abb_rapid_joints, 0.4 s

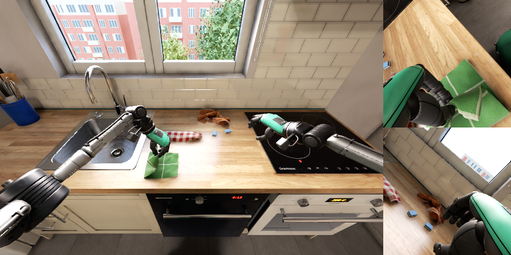R joints 33 71 -46 105 62 -18 10, 551 -267 334, 43 21 -88, 80 37 48, 42, tips 15 18 124, 21 76 125, 4 75 126, -13 76 121, -28 77 109. L joints 49 27 -46 71 70 -86 -62, 513 148 228, -1 24 -97, 1 97 24, 0, tips 13 -37 124, 18 -50 125, 5 -50 125, -13 -47 122, -27 -49 109. Torso joints 423. Base. Head 0 39. Camera 88 0 733, 77 0 -63, 0 -100 0
T_ROB_R: MoveAbsJ [33.0,70.9,-45.8,105.2,62.3,-18.0,10.2], vmax, fine, tool0;
T_ROB_R: g_MoveTo 42.1;
T_ROB_R: Set_thumb [15.0,18.3,124.5];
T_ROB_R: Set_index [21.0,75.5,125.4];
T_ROB_R: Set_middle [3.7,75.4,125.7];
T_ROB_R: Set_ring [-12.5,75.6,121.3];
T_ROB_R: Set_little [-27.9,77.4,109.2];
T_ROB_L: MoveAbsJ [49.1,26.9,-45.5,71.0,69.5,-85.8,-62.5], vmax, fine, tool0;
T_ROB_L: g_MoveTo 0.0;
T_ROB_L: Set_thumb [12.5,-37.1,124.3];
T_ROB_L: Set_index [18.0,-50.0,125.3];
T_ROB_L: Set_middle [4.5,-49.7,125.0];
T_ROB_L: Set_ring [-12.7,-46.9,121.6];
T_ROB_L: Set_little [-27.2,-48.9,108.7];
Set_torso [422.8];
Set_base [0.0,0.0,0.0];
Set_head [0.0,38.9];

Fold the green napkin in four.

T_ROB_R: MoveAbsJ [33.0,70.9,-45.9,105.1,62.4,-18.0,10.2], vmax, fine, tool0;
T_ROB_R: g_MoveTo 42.4;
T_ROB_R: Set_thumb [14.7,18.4,124.9];
T_ROB_R: Set_index [20.6,76.2,125.4];
T_ROB_R: Set_middle [3.6,75.3,125.8];
T_ROB_R: Set_ring [-12.5,75.7,121.3];
T_ROB_R: Set_little [-27.6,77.1,109.7];
T_ROB_L: MoveAbsJ [51.5,21.0,-51.8,67.7,61.6,-85.8,-57.2], vmax, fine, tool0;
T_ROB_L: Set_thumb [18.0,-61.0,114.9];
T_ROB_L: Set_index [19.5,-35.8,119.2];
T_ROB_L: Set_middle [4.1,-44.4,122.6];
T_ROB_L: Set_ring [-12.7,-46.8,121.6];
T_ROB_L: Set_little [-27.1,-49.4,109.2];
Set_base [0.2,0.0,0.0];
Set_head [0.2,39.0];
